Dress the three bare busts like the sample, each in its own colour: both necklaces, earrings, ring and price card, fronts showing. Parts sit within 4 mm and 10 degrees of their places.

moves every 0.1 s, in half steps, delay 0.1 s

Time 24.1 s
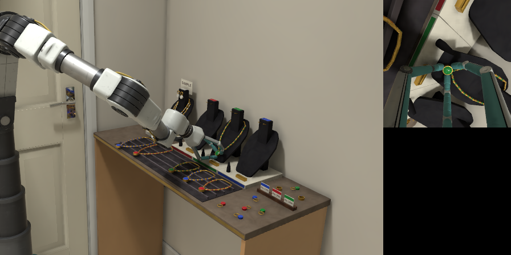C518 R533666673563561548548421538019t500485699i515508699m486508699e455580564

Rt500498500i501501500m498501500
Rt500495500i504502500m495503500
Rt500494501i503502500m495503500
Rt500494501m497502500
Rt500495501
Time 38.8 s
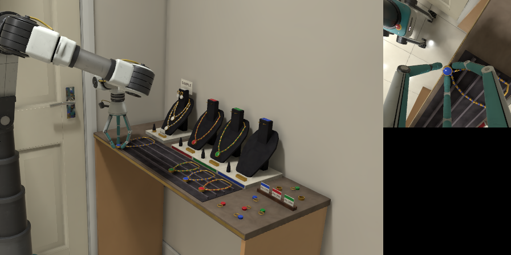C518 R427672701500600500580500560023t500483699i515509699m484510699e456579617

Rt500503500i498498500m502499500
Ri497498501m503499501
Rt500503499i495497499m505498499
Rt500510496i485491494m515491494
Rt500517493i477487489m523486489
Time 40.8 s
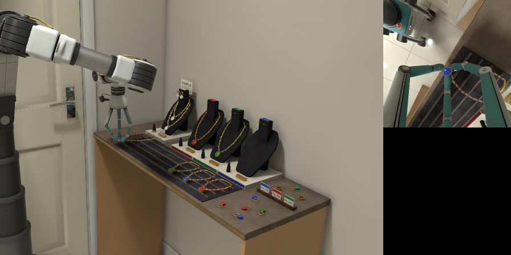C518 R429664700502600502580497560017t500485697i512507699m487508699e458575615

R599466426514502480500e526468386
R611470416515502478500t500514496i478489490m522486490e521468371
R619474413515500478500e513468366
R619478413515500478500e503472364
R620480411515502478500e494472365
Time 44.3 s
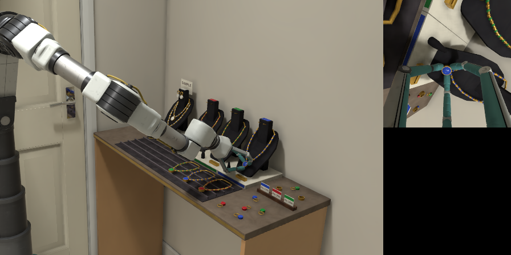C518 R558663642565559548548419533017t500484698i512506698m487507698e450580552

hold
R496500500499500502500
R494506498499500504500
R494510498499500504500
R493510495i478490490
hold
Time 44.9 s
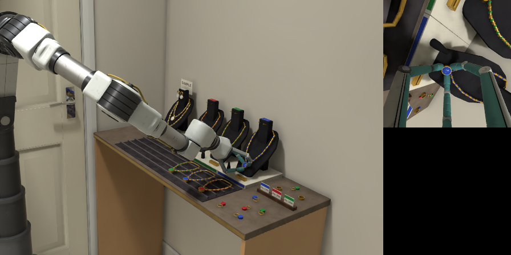C518 R557665642564560548550420534017t500484698i512506698m487507698e450579552

Rt500511497i483493493m516489493
R496498500500500500500t500504499i494497498m506496498
Rt500499500i501500500m499500500
Rt500498500i501500500m499500500
Rt500498500i501500500m499501500
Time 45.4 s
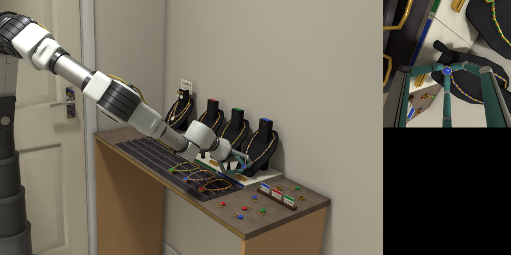C518 R557666641564561547550421534019t500484698i513507699m486508699e450580552

Rt500497500i502501500m499501500
R497496501m498501500
Rt500497500
hold
hold
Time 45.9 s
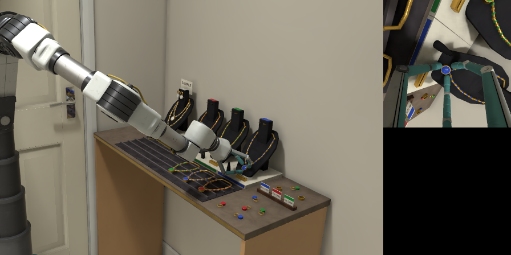C518 R557666641564561547550420534026t500479698i516508699m483509699e450580552

hold
R483480489499500502500
R469466480499500504500
R459456472492500510500t500500501i502502500m499501500
R455462466487500518500i503502500
R452472458479500526500t500499501e515406478
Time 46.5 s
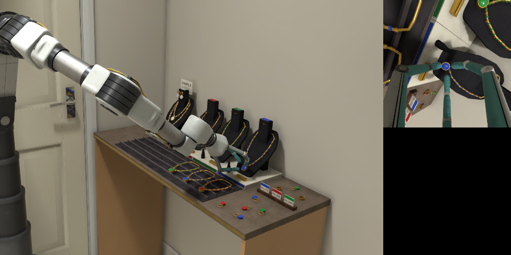C518 R552661638562564546553423536028t500479699i517509699m482510699e451573548

R445486449475500533500i502501500m499501500
R434490443471500538500
R419490431465500547500
R407490424460498553500
R397490418457498561500
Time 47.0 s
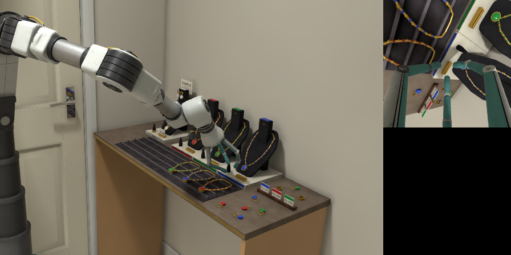C518 R539659624542585530570448549031t500478699i519511699m481511699e452556543

R396492420457496561500
R408500428462498556500
R426512442468498545500
R450528462477500532500
R472534479485500518500
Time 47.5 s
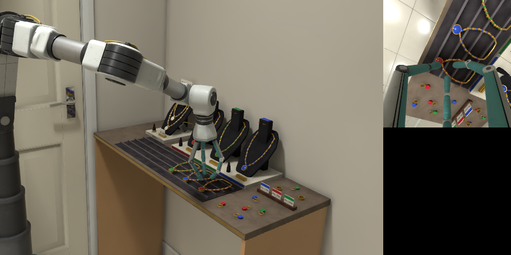C518 R518661607505600505581493559031t500478699i519511699m481511699e453551543

R486528491
hold
hold
hold
R497498501
R498510499
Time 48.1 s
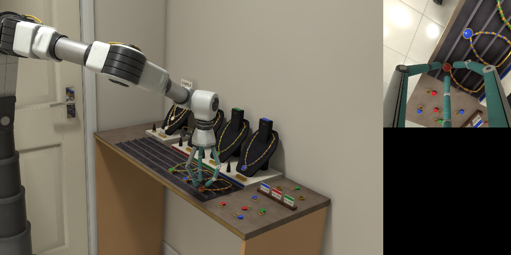C518 R515666605500600500581500559031t500478699i519511699m481511699e455553547

R498522499
R498530499
R498528499
R498518499
hold
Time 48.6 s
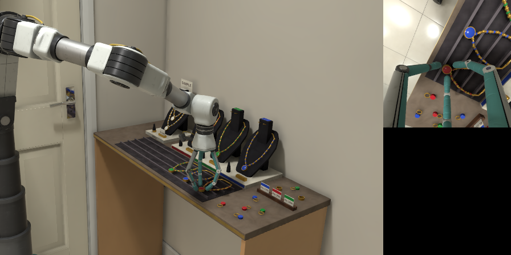C518 R515671604500600500581500559031t500478699i519511699m481511699e455554548

hold
hold
Rt500503500i498500500m501499500
Rt500505500i494497500m506496500
Ri492496500m508495500
Rt500505500i497498500m503498500
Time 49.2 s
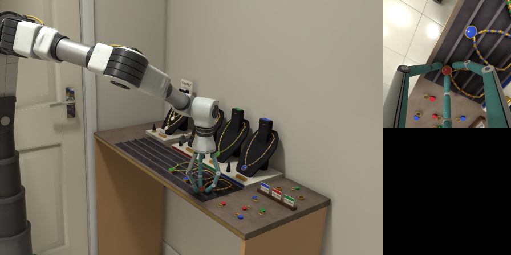C518 R516672604500600500581500559024t500481699i516509699m484509699e456555549

Rt500500499i497498500
Rt500507497i493496497m508496497
Rt500513495i483490493m518490493
Rt500517495i481489492m521488492
Ri481489492
Rm520488492
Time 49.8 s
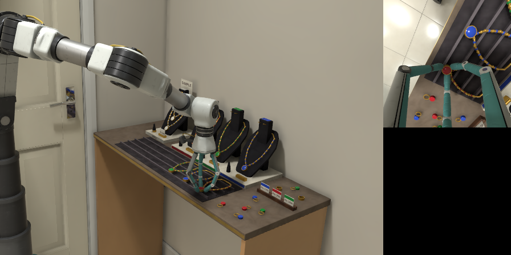C518 R516672604500600500581500559017t500484698i513507699m487508699e456555549

R496494500i480488491m520487491
R496476500m521487491
R496458499t500516495i479488491
R498460499m522486490
Ri478488491
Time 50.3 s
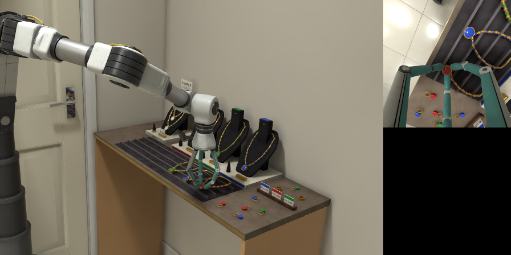C518 R516668604500600500581500559017t500484698i512507698m487508699e455554548

Rt500517494i478488490m523485489
R497496501
hold
hold
R496496500
R496496500
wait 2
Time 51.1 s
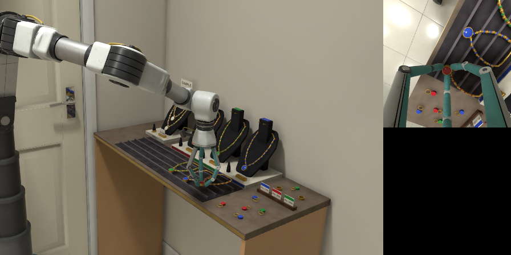C518 R516667604500600500581500559017t500484698i512508698m487508699e455553547

R492478510504500495500
R488460525508500490500
R482446559513500483500
R476442591515500478500
R471446622518500475500
R467452637518500475500
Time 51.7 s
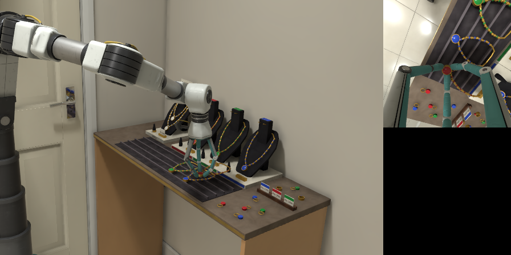C518 R514659613508599506580490559017t500484698i512508698m487507699e453552543

R466456645521500474500e515504527
R465458647521502474500e520506538
R465458647521502474500
R463460647521500474500
R466460645521500474500
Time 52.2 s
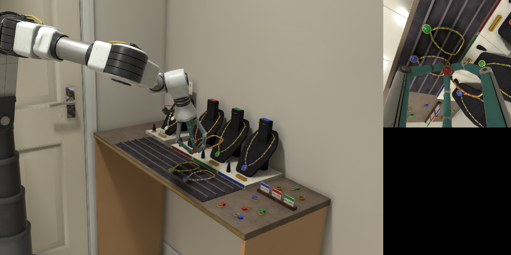C518 R509650645528594520577466555017t500484698i512508698m487507699e456553549

R466462645521500474500
R468460646519500473500e525528580
R468462646519500473500e523528586
R475460645519500473500e520530593
R484464637518500475500e516528594
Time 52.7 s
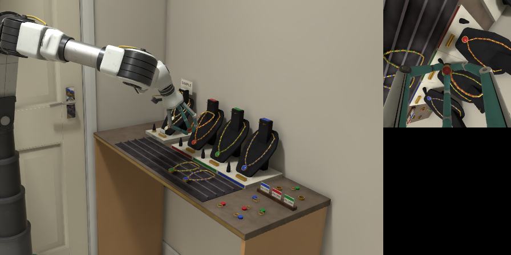C518 R503641678545583532568445548017t500484698i512508698m487507699e462559566

R501468616515500482500e510524581
R519476591511500487500e507516567
R544486570508500490500e503512553
R562500562505500491500e502512552
R565518553508500490500
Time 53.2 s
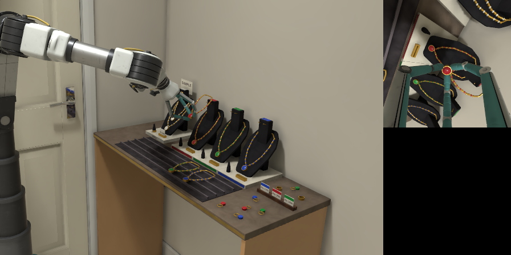C518 R505635702555573540560432542017t500484698i512508698m487507699e464563584

R555540542509500488500
R531560525509500486500
R515568512509500486500
R505572504510498485500t500516495i478487490m524485489
R502564501509500486500e482552502
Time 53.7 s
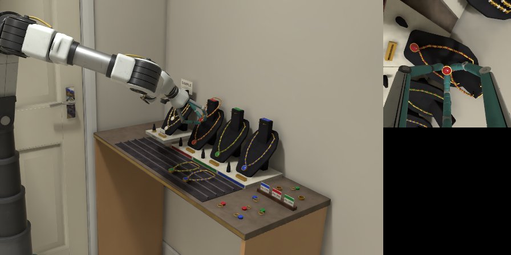C518 R516644711561566544554425538017t500484698i512508698m487507699e462571592

R497542501508500490500e489534502
hold
R497502501
hold
hold
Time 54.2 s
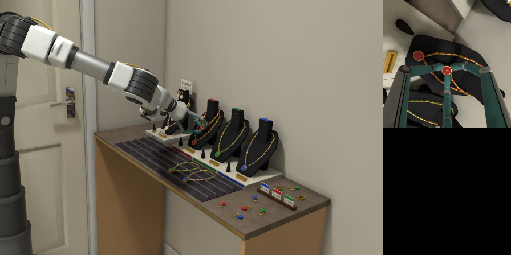C518 R517652712565560547549420534017t500484698i512507698m487507699e460578593

hold
hold
R493508495500498500500
R492516493500496500500
R492516493
R495508496t500512496i483491493m518489492
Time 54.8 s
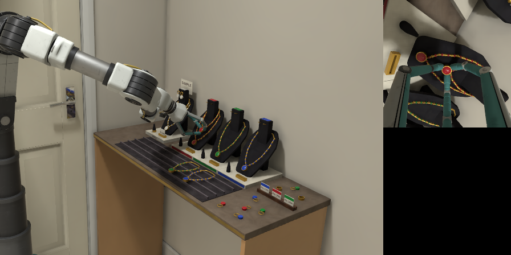C518 R517654711564560548549420535017t500484698i512507698m487507699e460579592

Rt500504499i494497498m506496498
Rt500499500i501500500m499500500
Rt500498500i501500500m499500500
Rt500498500i501500500m499501500
Rt500497500i502501500m499501500
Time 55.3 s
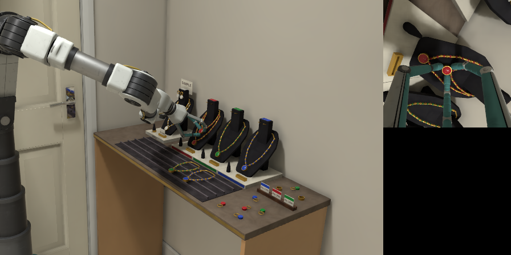C518 R516655711564560548549420535021t500483698i514508699m485509699e460580592

Rt500496500i503501499m498501499
Ri502501500m498501500
R497496501t500497501
hold
Rt500498501
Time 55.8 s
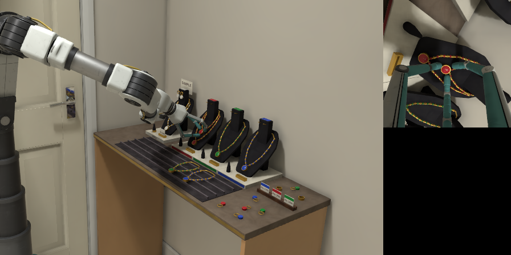C518 R516655711564560548549420535027t500479698i517510699m483510699e460580592

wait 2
R481482488499500502500
R464466476498500506500
R457458462494500510500t500501500i501501500m499501500
R459464450487500517500i502501500m498501500
R459480429479500526500t500500501e514440452
